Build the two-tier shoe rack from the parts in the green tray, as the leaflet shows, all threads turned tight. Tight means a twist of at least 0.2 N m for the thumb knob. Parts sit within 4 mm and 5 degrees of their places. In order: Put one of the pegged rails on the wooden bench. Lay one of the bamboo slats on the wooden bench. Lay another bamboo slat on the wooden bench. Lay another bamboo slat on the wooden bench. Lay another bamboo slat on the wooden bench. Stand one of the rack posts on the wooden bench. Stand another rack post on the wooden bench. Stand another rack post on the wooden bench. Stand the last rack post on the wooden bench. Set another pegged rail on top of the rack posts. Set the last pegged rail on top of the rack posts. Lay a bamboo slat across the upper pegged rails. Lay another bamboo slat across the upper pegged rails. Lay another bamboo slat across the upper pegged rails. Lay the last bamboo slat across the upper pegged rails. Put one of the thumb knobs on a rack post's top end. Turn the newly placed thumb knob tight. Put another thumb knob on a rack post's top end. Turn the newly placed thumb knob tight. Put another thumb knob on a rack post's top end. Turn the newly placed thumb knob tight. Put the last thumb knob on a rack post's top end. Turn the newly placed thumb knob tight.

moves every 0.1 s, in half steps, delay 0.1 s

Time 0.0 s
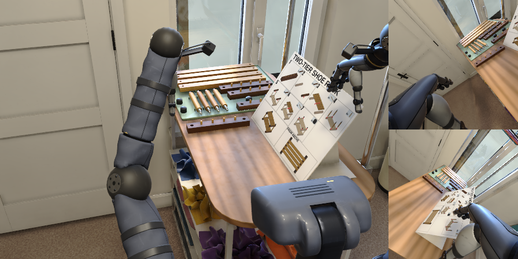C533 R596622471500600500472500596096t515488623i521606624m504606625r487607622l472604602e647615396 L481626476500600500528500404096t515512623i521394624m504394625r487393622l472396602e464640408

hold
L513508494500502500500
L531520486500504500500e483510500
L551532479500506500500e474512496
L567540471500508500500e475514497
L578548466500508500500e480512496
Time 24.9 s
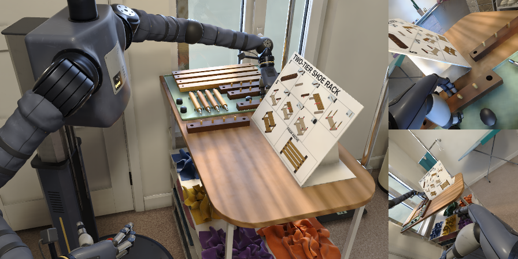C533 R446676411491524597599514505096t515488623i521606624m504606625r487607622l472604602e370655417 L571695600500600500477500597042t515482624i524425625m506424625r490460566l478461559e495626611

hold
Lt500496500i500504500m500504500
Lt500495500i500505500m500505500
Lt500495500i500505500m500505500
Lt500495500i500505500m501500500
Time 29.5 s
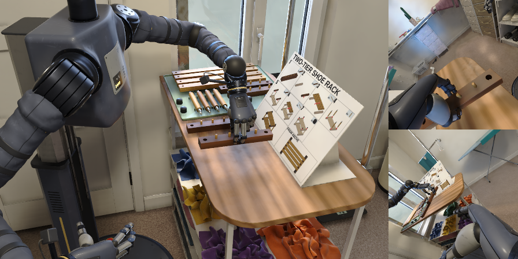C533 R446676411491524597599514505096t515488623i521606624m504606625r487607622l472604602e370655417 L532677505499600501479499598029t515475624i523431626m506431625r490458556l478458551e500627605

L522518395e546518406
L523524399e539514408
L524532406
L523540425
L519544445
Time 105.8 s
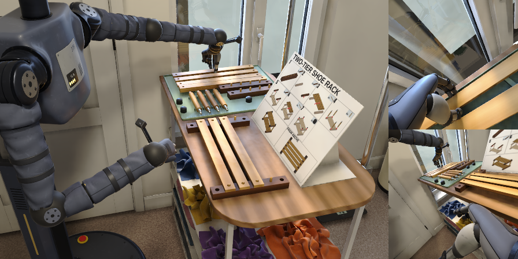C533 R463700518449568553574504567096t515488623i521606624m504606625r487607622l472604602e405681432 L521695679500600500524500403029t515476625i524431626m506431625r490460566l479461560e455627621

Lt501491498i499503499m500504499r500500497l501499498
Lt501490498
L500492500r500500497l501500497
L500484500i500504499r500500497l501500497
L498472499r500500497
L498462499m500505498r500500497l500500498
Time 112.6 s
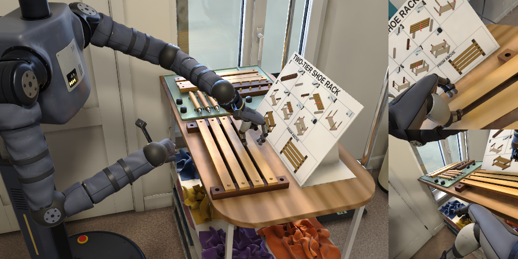C533 R463700518449568553574504567096t515488623i521606624m504606625r487607622l472604602e405681432 L547690520501600502402502480036t515478625i524427625m506427625r490458556l478458551e476639582

Lt500501500r500500505l501502506
Lr500500504l500501504
Lr500500504
R501498496500502500500 L500496500t500495500i500504500m500505500r500502505l500501503
R509488478499508504500 L500476500i500505500
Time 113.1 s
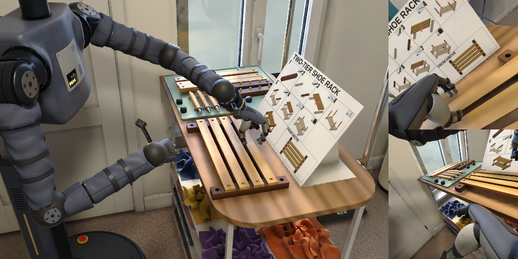C533 R463700518449568553575504567096t515488623i521606624m504606625r487607622l472604602e405681432 L547689520501600502402501480037t515479625i524427625m506427625r490458563l478461557e476639582

R518478455497516507500 L497454507t500497500i500501500m500501500r500501502
R526468433496524509500 L491446535t500491498i499504499m500504498r500500499l501499500
R535460417496530511500 L483452564t500496499i500502499m500503499r500500499l501499500
R538456410495532513500 L477468586499498502500t500492498i499505499m500505499r500500498l500499499e475478580
R538454410494532515500 L475482596t501490497i499506499m500506499r500500497l500500497
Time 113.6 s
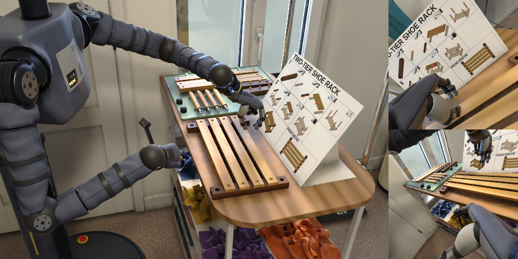C533 R470692502455566561586512550096t515488623i521606624m504606625r487607622l472604602e403679425 L545678530501600502402502480021t515470623i524433624m506434624r490460565l479461559e475636590

R539454408494534515500 L477494601499496502500t500505501i500499501m500498501r500500501l500500501
R539454408494534515500 L477500601497494501500
R537456407494534515500e507484466 L476502600t499509502l500500502
R537454407495532513500e511482468 L476504600499498502500
R539454408495532513500e516480465 L477506601
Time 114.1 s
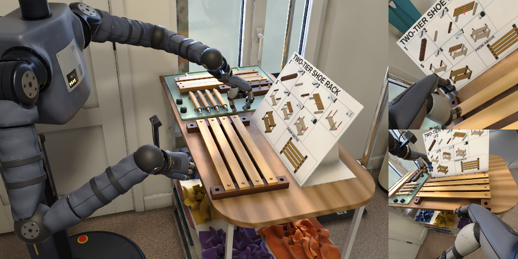C533 R480680478468564570594526520096t515488623i521606624m504606625r487607622l472604602e403675414 L539677557501600500403501477025t515473624i523433625m506433625r490460566l479461559e463631612

R539454408494534515500e520478465 L477506601
R539456408494534515500 L476508598
R537456411495532513500 L476506598500498500500
R534460419496528511500 L476510598
R530464428496526511500 L477514596
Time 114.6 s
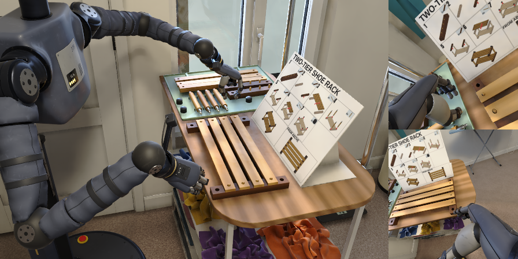C533 R491667453482564575592538489096t515488623i521606624m504606625r487607622l472604602e409669405 L532679584500600500403500476026t515474624i523433625m506433625r490460566l478461559e447624628

R523470440496522509500 L480518584
R518476455497516507500 L485520571
R510488476499508504500 L488526553
R506496491 L490528537
L495518519
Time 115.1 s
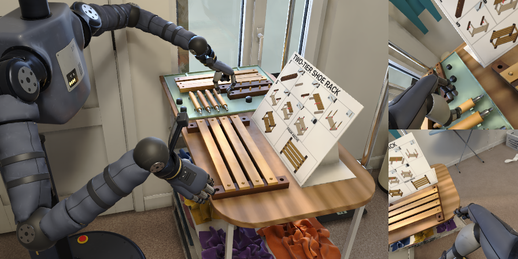C533 R496661441489565576586544475096t515488623i521606624m504606625r487607622l472604602e413664399 L528685603500600500403500476026t515474624i523433625m506433625r490460566l478461559e436617635

R500500500498500499500
hold
hold
hold
R499500502 L501518498
L499536497498500499500
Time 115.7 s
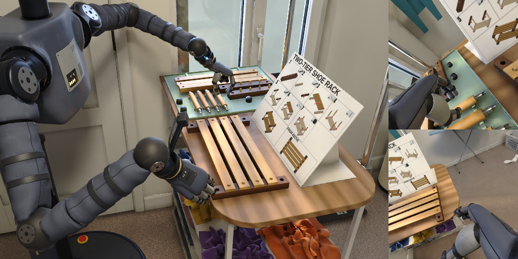C533 R497661441489565575587543475096t515488623i521606624m504606625r487607622l472604602e414664399 L527686604500600500403500475026t515474624i523433625m506433625r490460566l478461559e435617636

L499542497
L498536499e509508495
L500528500
L500520500
L498514499
